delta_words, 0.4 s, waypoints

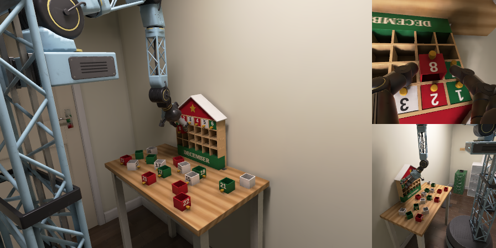R -62 348 1302, 29 77 57, -75 -18 63, 59, tips 0 -43 176, 30 120 160, 0 40 178, -30 120 161. Camera 562, -2 25 97, 100 7 0

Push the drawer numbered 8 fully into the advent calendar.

R left 41 up 7 away 3 tipaway 6 cw 1 tipleft 1 open 1t500500500i500505497r500505496
